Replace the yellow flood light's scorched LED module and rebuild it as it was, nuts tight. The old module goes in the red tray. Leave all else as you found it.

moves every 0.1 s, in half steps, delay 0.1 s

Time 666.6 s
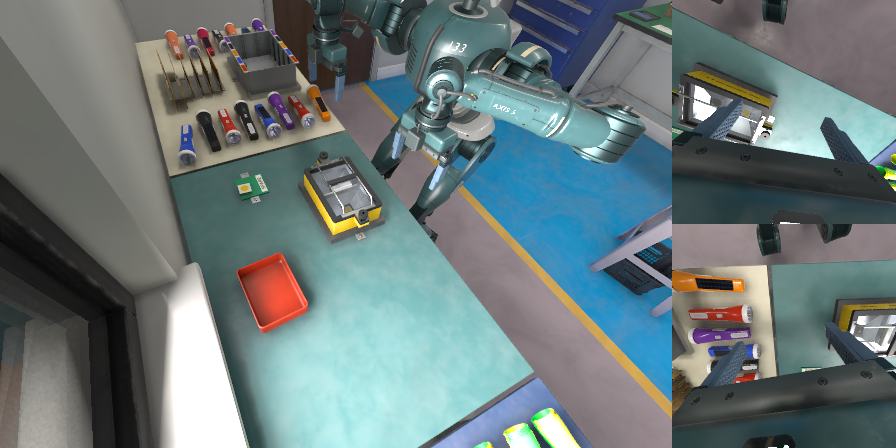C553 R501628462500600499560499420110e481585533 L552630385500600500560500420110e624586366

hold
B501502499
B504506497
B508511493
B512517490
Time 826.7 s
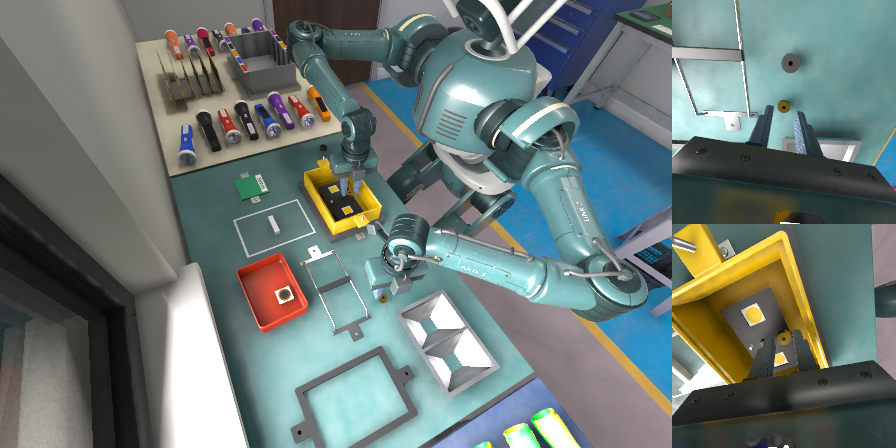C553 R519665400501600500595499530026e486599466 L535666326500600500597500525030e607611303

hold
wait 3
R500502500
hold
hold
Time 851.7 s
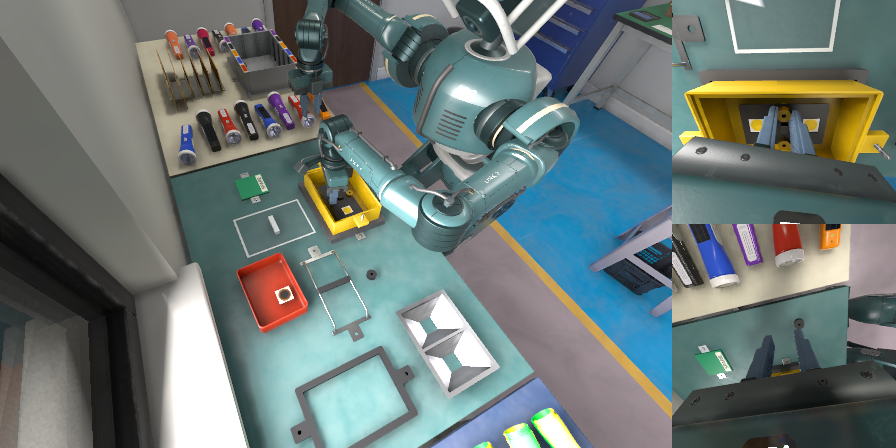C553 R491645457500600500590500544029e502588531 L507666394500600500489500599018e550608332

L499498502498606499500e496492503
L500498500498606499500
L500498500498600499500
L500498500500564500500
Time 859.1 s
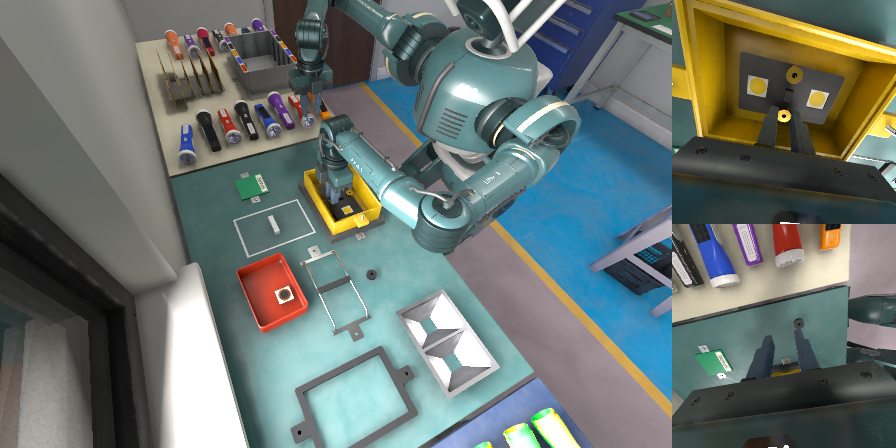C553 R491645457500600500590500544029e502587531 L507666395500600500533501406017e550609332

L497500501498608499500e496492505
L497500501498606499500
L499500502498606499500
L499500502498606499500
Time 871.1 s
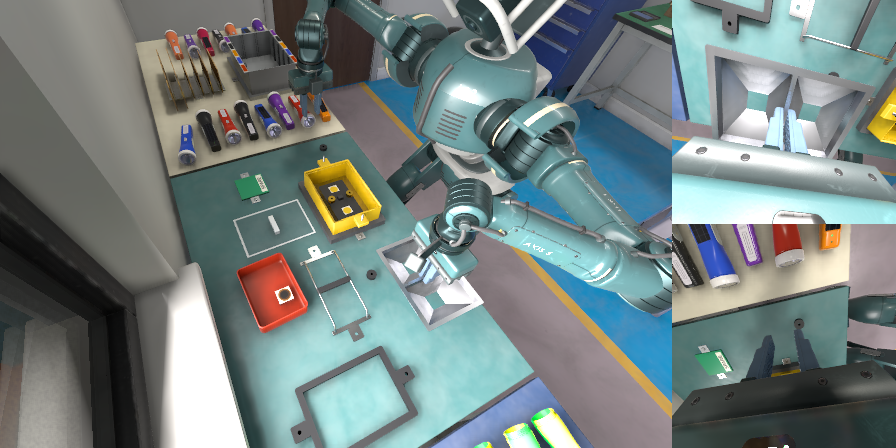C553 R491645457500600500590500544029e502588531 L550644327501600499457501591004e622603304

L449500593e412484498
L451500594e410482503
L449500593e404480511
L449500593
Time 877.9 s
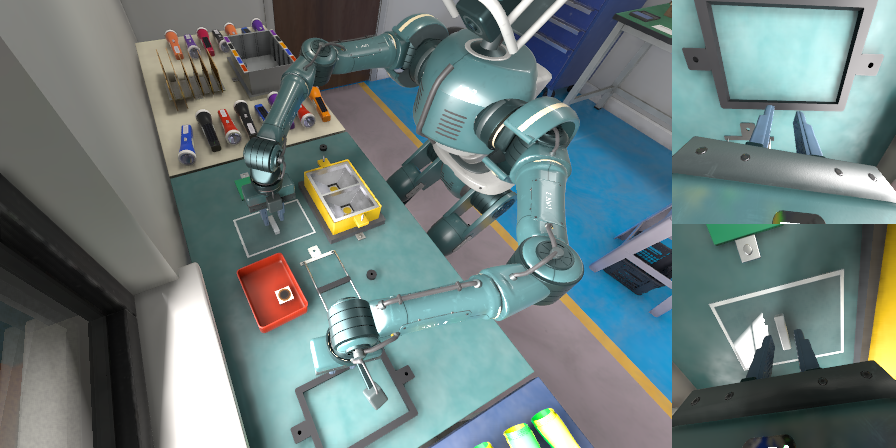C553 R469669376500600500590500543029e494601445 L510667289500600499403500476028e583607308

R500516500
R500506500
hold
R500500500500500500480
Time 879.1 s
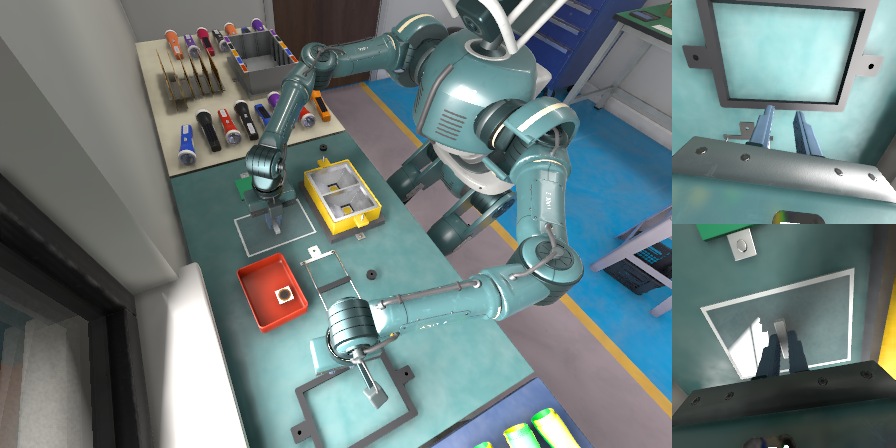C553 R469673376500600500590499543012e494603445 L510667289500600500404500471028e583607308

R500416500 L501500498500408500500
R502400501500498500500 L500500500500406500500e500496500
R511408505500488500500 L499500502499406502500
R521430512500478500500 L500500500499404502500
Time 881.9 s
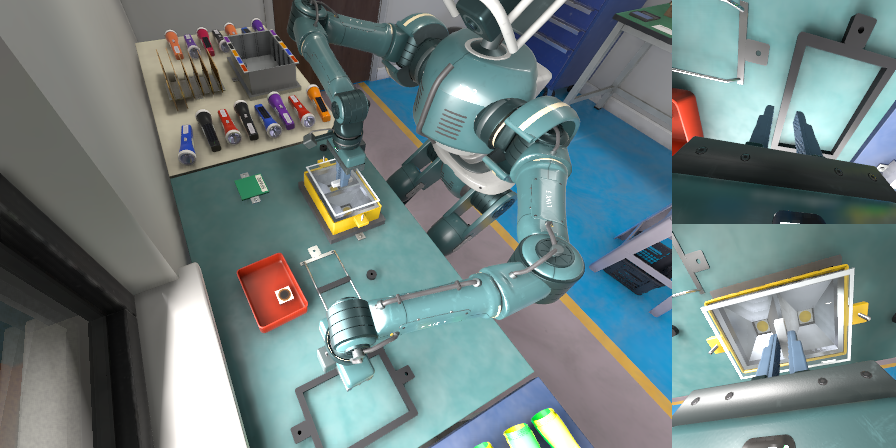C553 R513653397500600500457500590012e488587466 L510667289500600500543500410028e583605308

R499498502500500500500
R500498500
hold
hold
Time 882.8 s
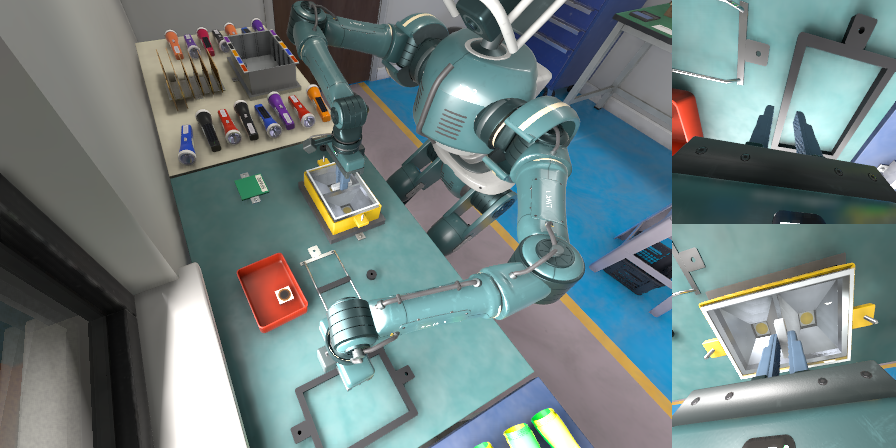C553 R513656397500600500458500591012e488588466 L510667289500600500543500410028e583606308

R500510500 L504536500
R500504500 L503530499
L501518498
hold
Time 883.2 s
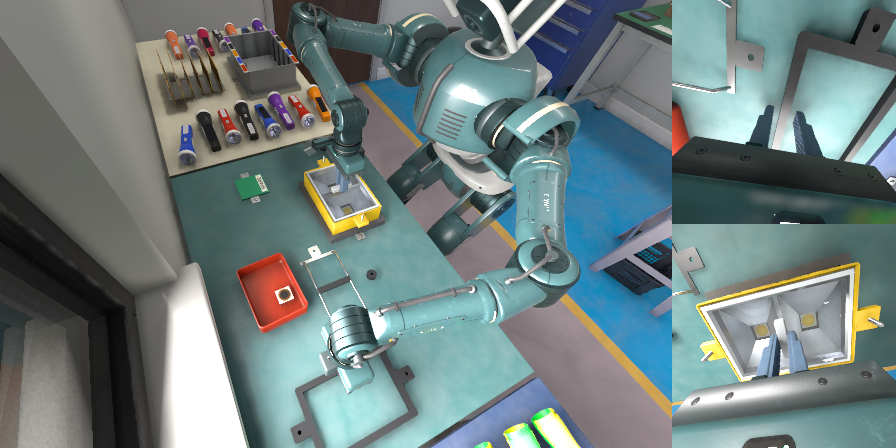C553 R513657397500600499458501591012e488589466 L511675289500600500542500409028e583609308

hold
L500500500500500500471
hold
hold
hold
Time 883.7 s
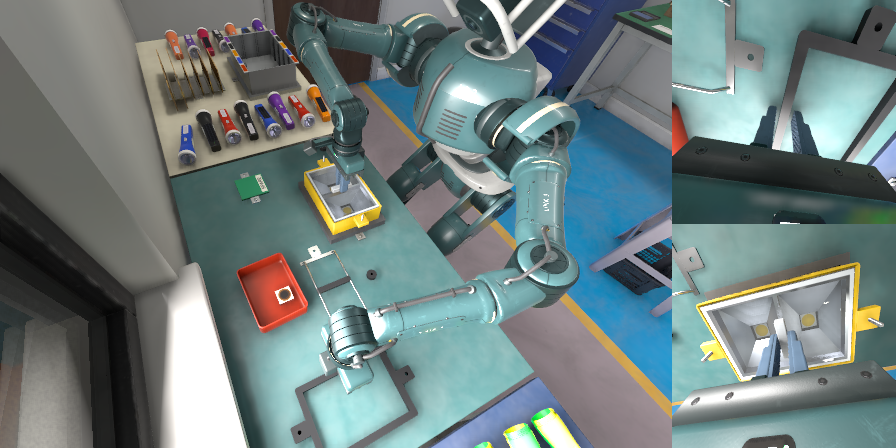C553 R513657397500600499458501591012e488589466 L511675289500600500542500409018e583609308

hold
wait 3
R500500500
R500500500503502499516
hold
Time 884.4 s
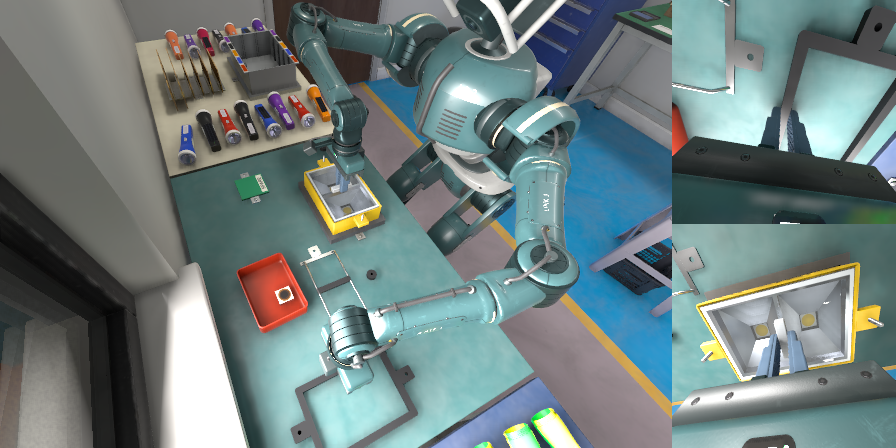C553 R513657397500600499458501591012e488589466 L511675289500600500542500409011e583609308

hold
R500500500500500500500
R502496501 L500496500
R500480504500498500500 L500474500
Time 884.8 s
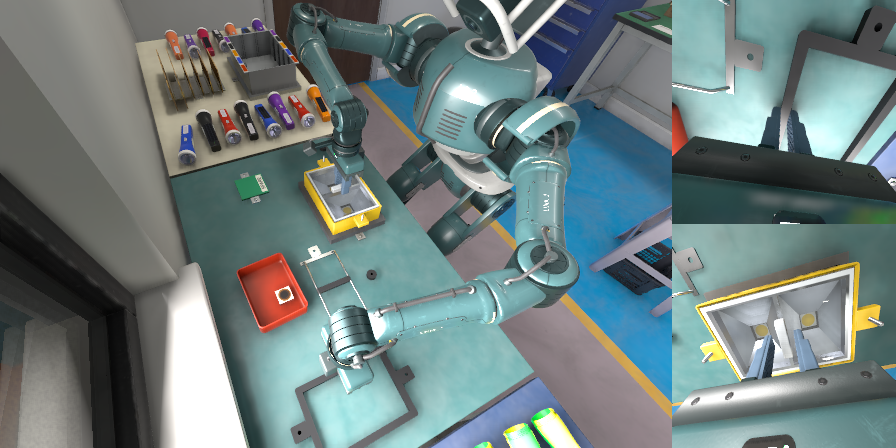C553 R513657397500600500458500591028e488589465 L511675289500600500542500409011e583609308

R498462514500494500507 L499446502
R491462542500484500500 L499416506500502500500
R484472575500472500500 L502402514500506500500
R480484592500464500500 L504404537500514500500
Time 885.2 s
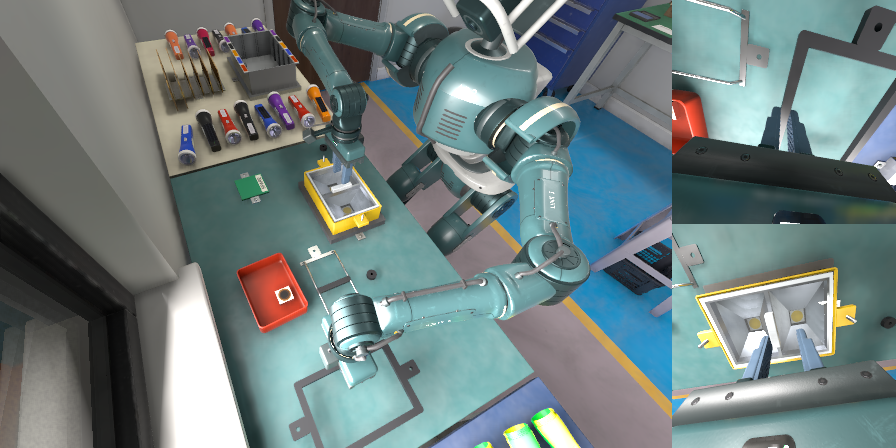C553 R512651403500600500451500587035e487587470 L511661290500600500541500409011e584605308

R478494596500462500500e498498601 L507422563501524498500
R479498594503462499500e503504601 L512450581501532498500e517476497
R480500597503462499500e509514602 L514476591500536500500e518484495
R480500597501462498500e515518607 L512492595500536500500e512492499
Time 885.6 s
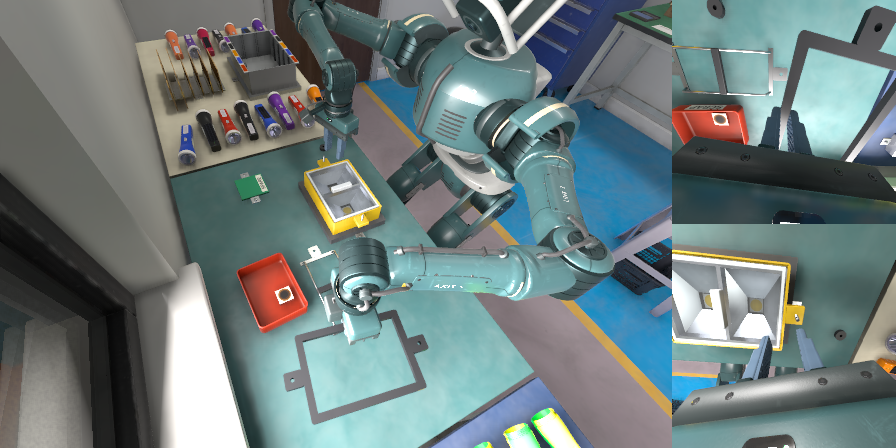C553 R507649424500600500428500570035e486587492 L513647304500600500522500403011e587599307

R480502597500462500500 L511498596501536498500
R480508597500462500500 L511500596501538498500
R480518592503464499500 L512502595500538500500
R483544576503470499500 L512500595500538500500
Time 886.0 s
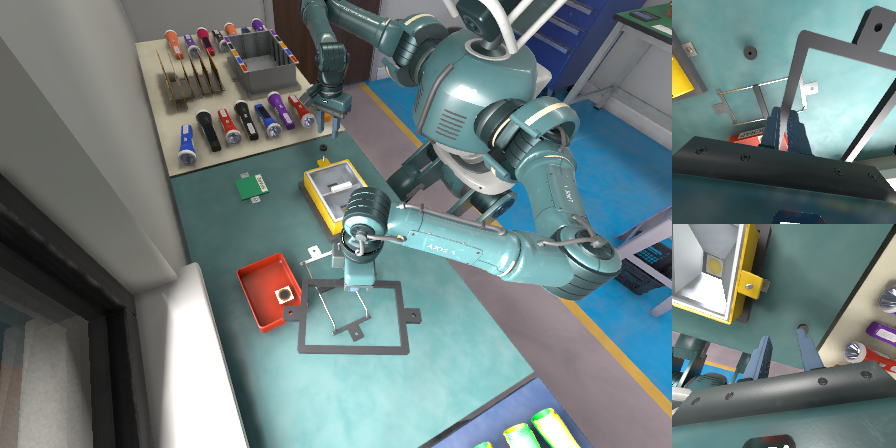C553 R503651445500600499412500547035e492592516 L516647325500600500495500400011e589598307

R489568555502478501500 L512500595500538500500
R494568531500488500500 L512500595501536498500e476492508
R497554510 L514500595501536498500e470488512
R500530500 L512500595500538500500e464490516
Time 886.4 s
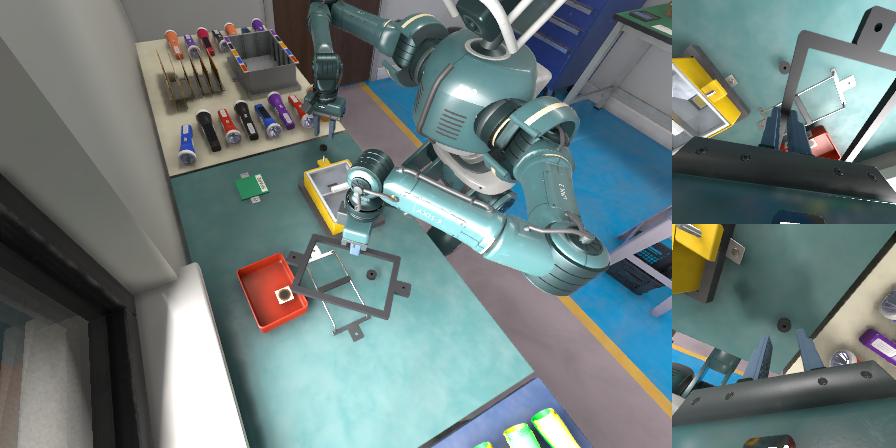C553 R501663454500600500406500534035e497600528 L519647345500600500467500405011e585597308

L512500595500538500500e461494517
R500500500 L512498595500536500500e457492520
L512500595500536500500
L512500595500538500500
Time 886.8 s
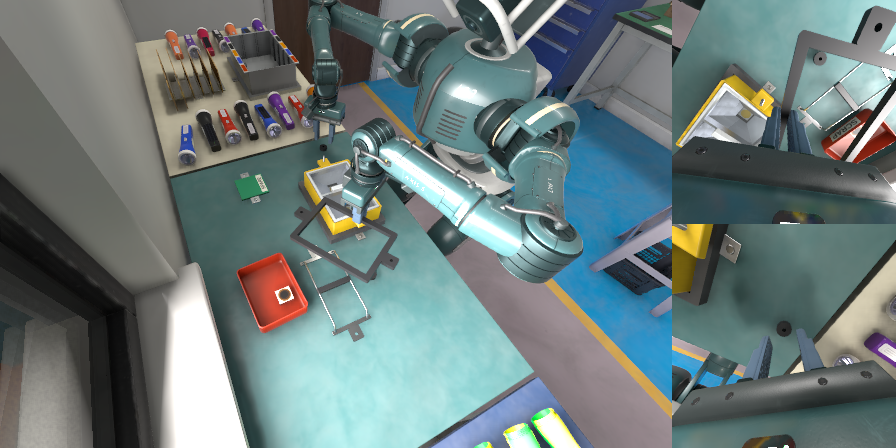C553 R501666454500600500406500534035e497601528 L522647366500600499442500418011e576595312

L514500595500538500500
L514500595502536501500
L512502595502536501500
L511506594500538500500e439494553
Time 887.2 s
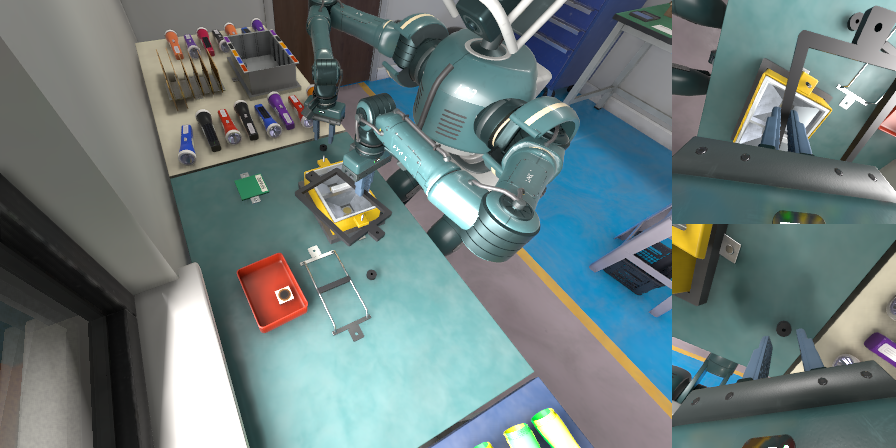C553 R501666454500600500406500535035e497601528 L525647386500600500422500438011e564594320

L510510589500536500500e444490557
L508520566500526500500e459500545
L505524540500514500500
L503518517500506500500
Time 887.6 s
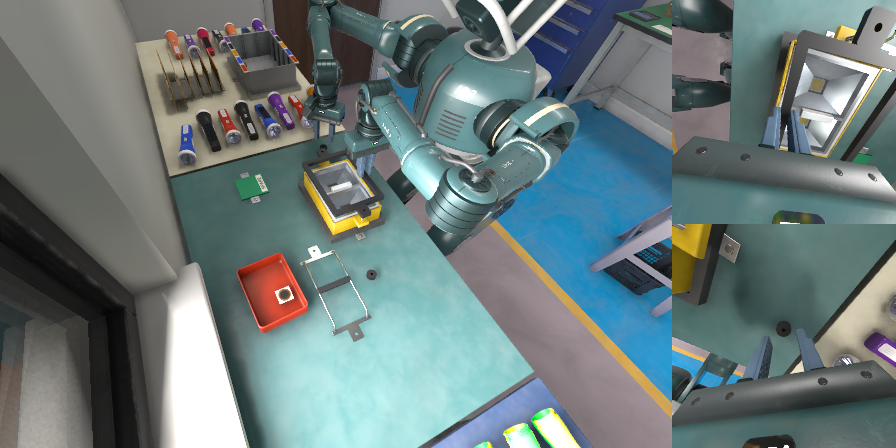C553 R501666454500600500406500535035e497602528 L527650403500600499410500457011e552594331

hold
hold
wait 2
L500502500
L500508500
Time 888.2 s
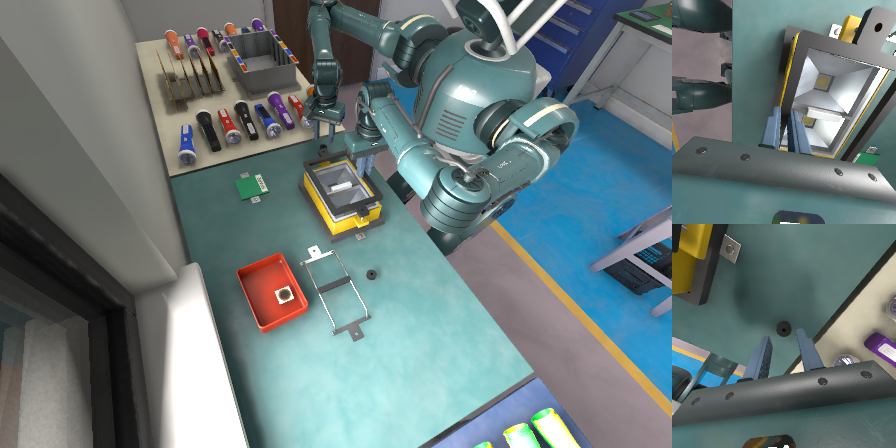C553 R501666454500600500406500535035e497602528 L527652404500600500409500458011e551595333

L500510500
L500510500
hold
R500500500500494500500 L501506498499498497500
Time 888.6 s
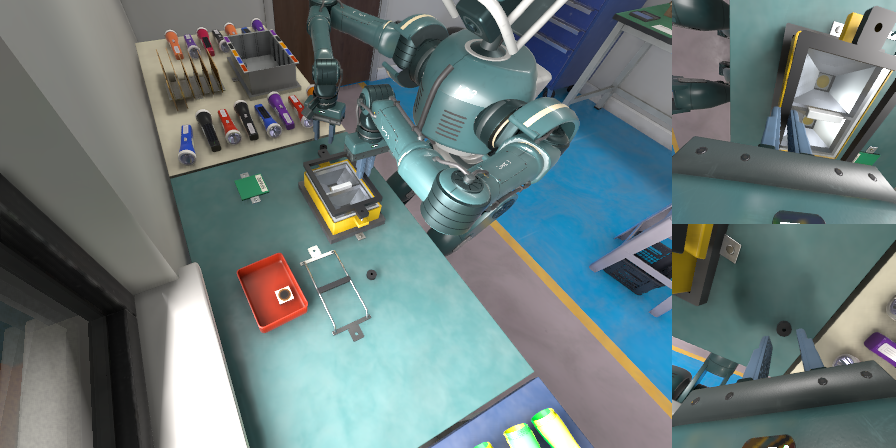C553 R501666454500600500406500535035e497602528 L527653404498600500409499458011e551596332

R498500499500460500500e499494497 L501506498
R498500499500422500500
R498500499500404500500
R500500500501400498500
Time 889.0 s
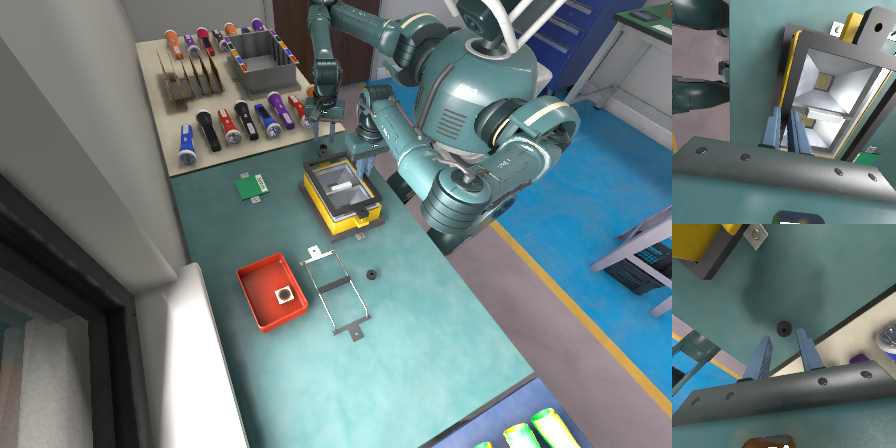C553 R501666454500600500400500497035e497601528 L527653404498600500409498458011e551595332

R500500500501400498500e499498497
R500500500500402500500
R498500499500402500500
R500500500500400500500e501496503
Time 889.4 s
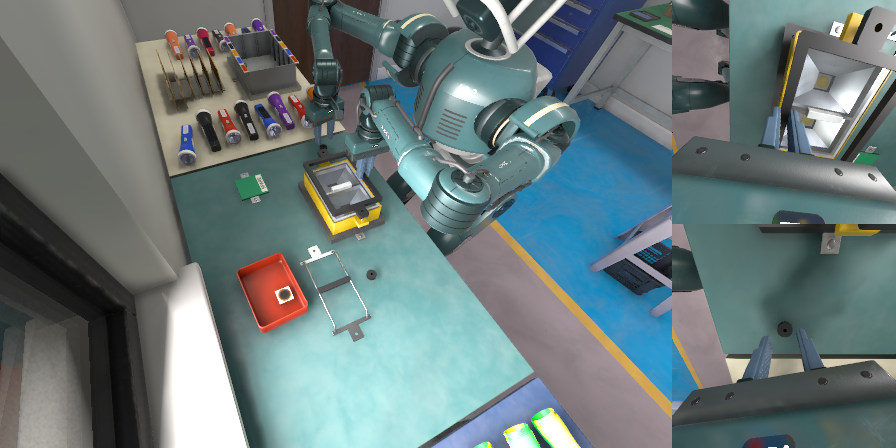C553 R501666454500600500428500431035e497601528 L527653404498600500409498458011e551595332

R500500500500400500500
R500500500501400498500
R500500500501400498500
R498500499501402498500e499498502
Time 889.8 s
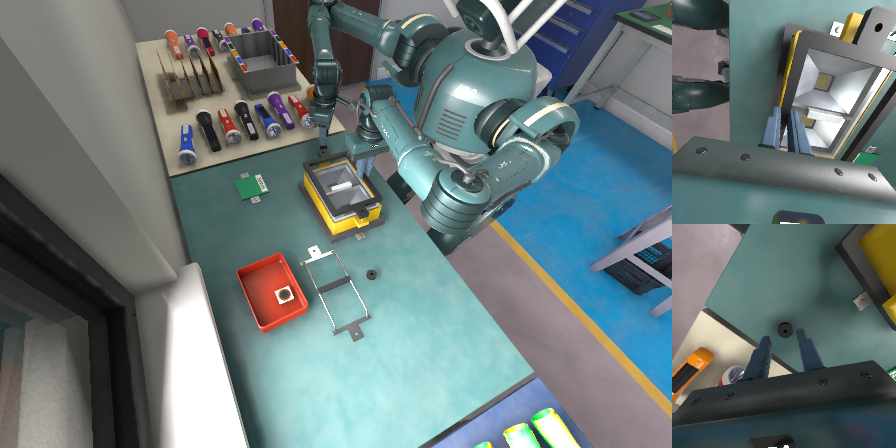C553 R501666454500600500494500400035e497601528 L527653404498600500409498458011e551595332

R500500500500402500500
R500500500500400500500
R500500500500400500500e501496503
R498500499501402498500
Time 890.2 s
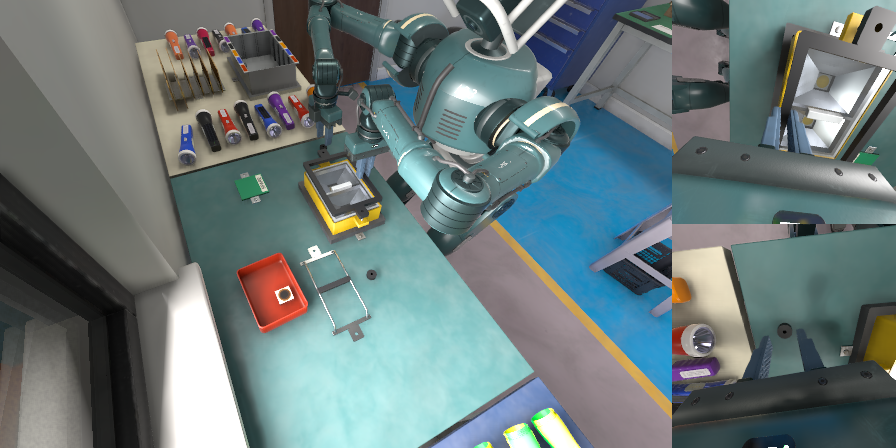C553 R501666454500600500563500422035e497601528 L527653404498600500409498458011e551595332

R500500500501402498500
R500500500500408500500
R500500500500440500500
hold
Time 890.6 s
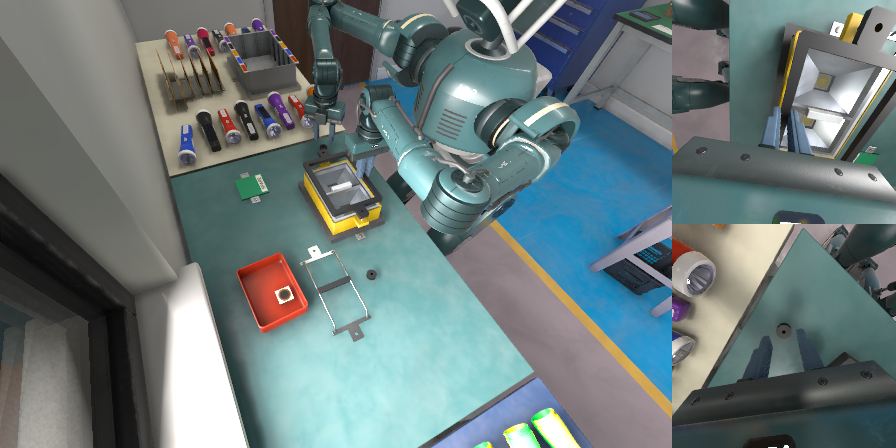C553 R501665454500600500598500479035e497601528 L527653404498600500409498458011e551595332

hold
hold
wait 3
L501494498
L501486498
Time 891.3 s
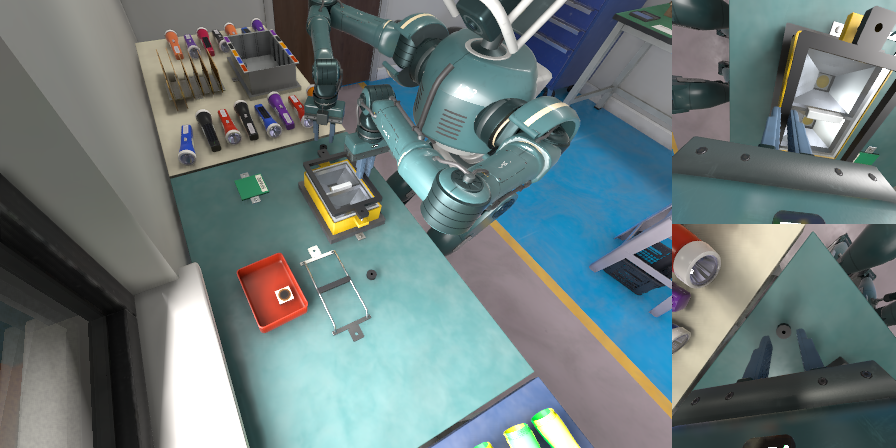C553 R501665454500600500598500482035e497601528 L527653404498600500409498458011e551595332

L500486500
R500500500
L500498500
hold
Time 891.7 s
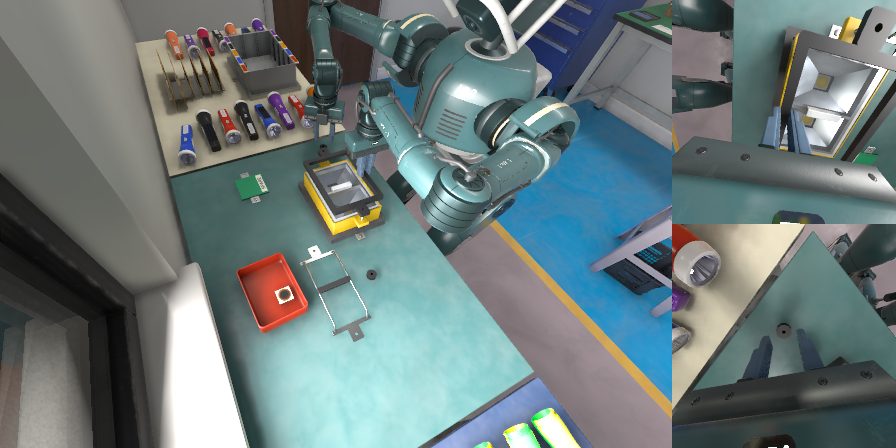C553 R501665454500600500598500482035e497601528 L527651404500600500409500457011e551595332

hold
L498506499
L498512499
L498514499
L500510500
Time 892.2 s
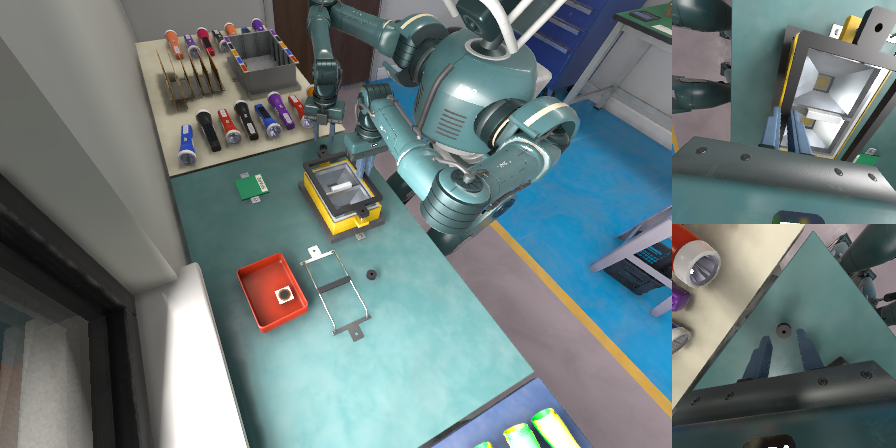C553 R501666454500600500598500482035e497601528 L527653404500600500410500457011e551595332

L501508498
hold
hold
L502494501
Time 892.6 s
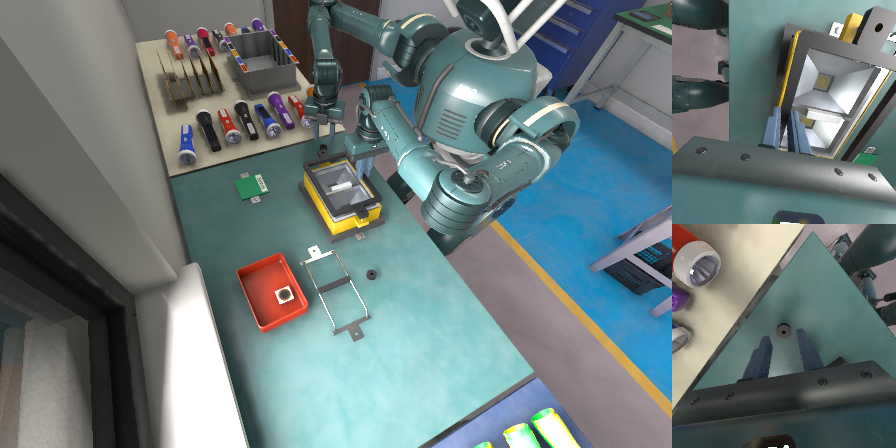C553 R501665454500600500598500482035e497601528 L527653404498600500409498458011e551596332

L502486501
L500486500
hold
hold
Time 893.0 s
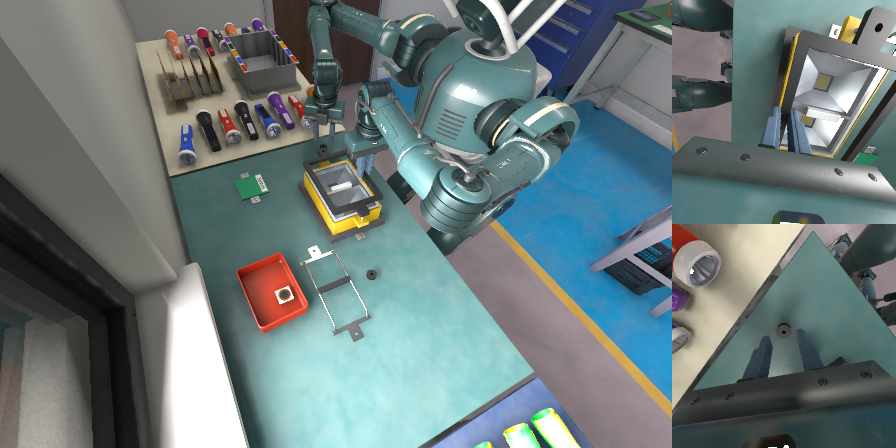C553 R501666454500600500598500482035e497601528 L527651404500600500409500457011e551595332

L500498500
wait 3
L500508500
L500514500
L498514499
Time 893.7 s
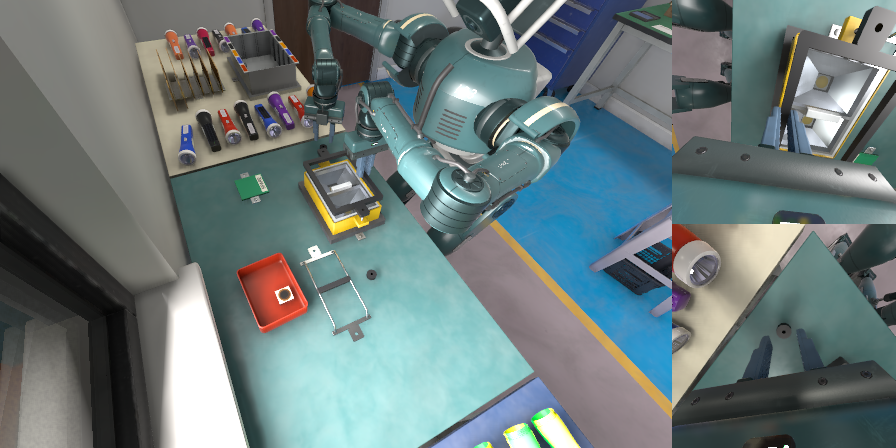C553 R501666454500600500598500482035e497601528 L527652404500600500409500457011e551595332

hold
L502504496
hold
hold
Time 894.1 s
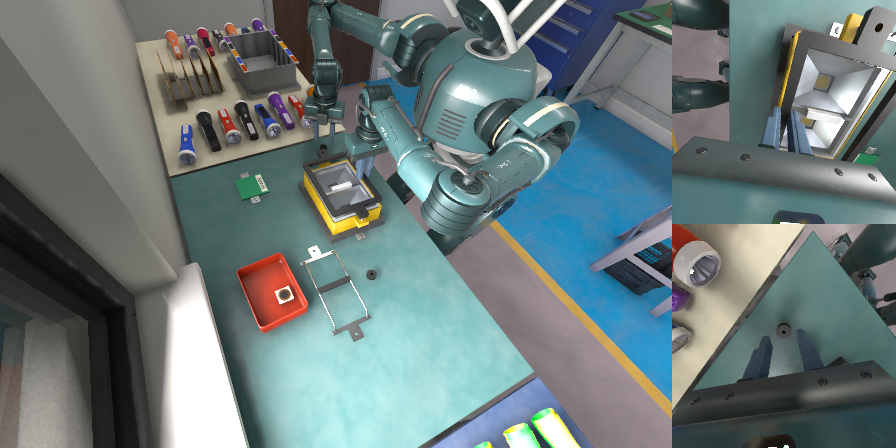C553 R501666454500600500598500482035e497601528 L527653404499600500409499458011e551596332

L504504500
L504504502
hold
L501502503
L499502502
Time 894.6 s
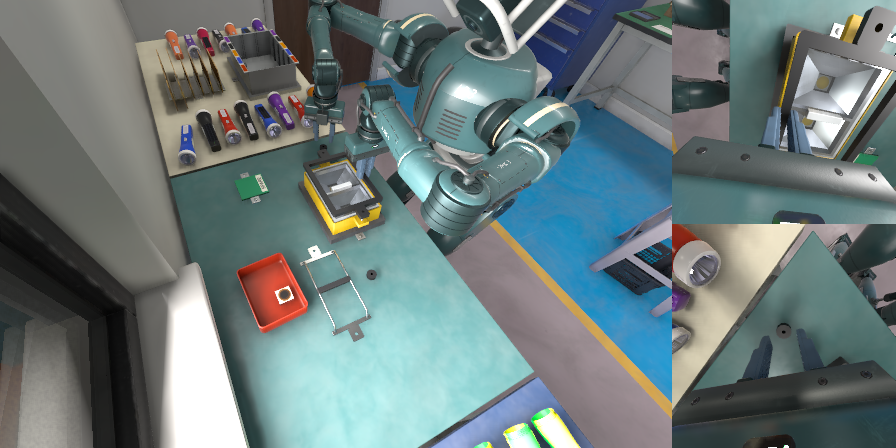C553 R501666454500600500598500482035e497601528 L527653404499600500410499457011e551596332

hold
L498504499
L499504497
hold
L501506498
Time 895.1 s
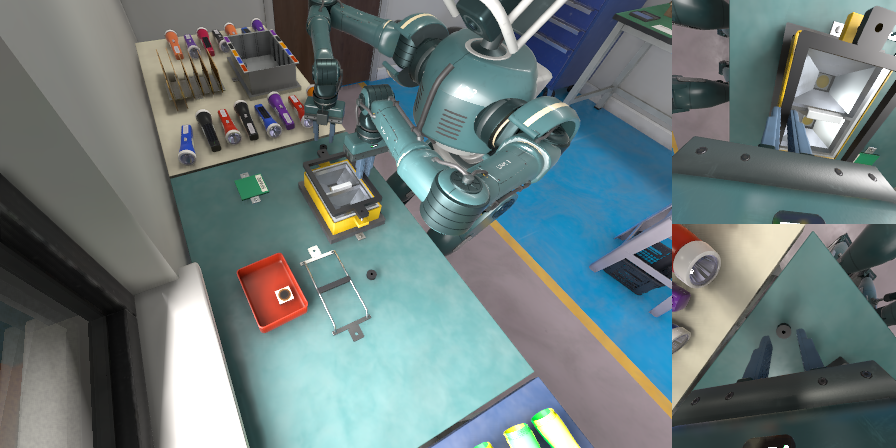C553 R501665454500600500598500482035e497601528 L527653404499600500409499458011e551596332

L503506499
hold
L503506499
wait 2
L503496499
